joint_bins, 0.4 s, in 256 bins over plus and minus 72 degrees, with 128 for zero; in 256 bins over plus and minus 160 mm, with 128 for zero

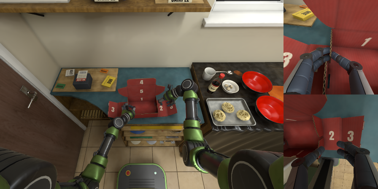R joints 6 11 88 50 -101 86, 537 -162 103, 7 16 -98, 11 -98 -15, 31, tips 0 -24 145, 12 24 147, -12 23 146. L joints -14 -10 87 56 -28 47, 555 98 38, 82 9 -56, 8 -100 -4, 0, tips 0 6 143, 12 -8 145, -12 -7 146. Torso joints 773. Base. Head 0 57. Camera 95 -1 906, 54 0 -84, 0 -100 0

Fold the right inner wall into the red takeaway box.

153 130 102 158 137 89 63 128 128 128 128 128 128 128 128 128 128 128 128 128 128 128 0 128 128 128 128 128 128 128 128 128 128 128 128 128 128 128
